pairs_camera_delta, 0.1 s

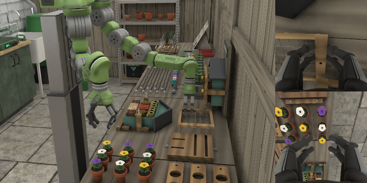R -142 131 1261, 3 94 35, -98 -4 18, 42, tips 18 -29 146, 18 29 146, -18 29 146, -18 -29 147. L 293 99 1772, 1 97 24, 18 -24 95, 25, tips 18 20 146, 18 -21 146, -18 -21 146, -18 20 146. Base. Camera 771, -3 -94 -35

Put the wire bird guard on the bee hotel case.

R: position x=+0 y=+0 z=+0 grip=+1 thumb thumb_x=+0 thumb_y=+1 thumb_z=+0 index index_x=+0 index_y=+0 index_z=+0 middle middle_x=+0 middle_y=+0 middle_z=+0 ring ring_x=+0 ring_y=+0 ring_z=+0 | L: position x=-7 y=+6 z=-18 rotation rx=-0.2 ry=+0.0 rz=+0.0 grip=-15 thumb thumb_x=+0 thumb_y=-23 thumb_z=-10 index index_x=+0 index_y=+34 index_z=-17 middle middle_x=+0 middle_y=+32 middle_z=-16 ring ring_x=+0 ring_y=-31 ring_z=-15 | base forward=+0 left=+0 turn_left=+0.0
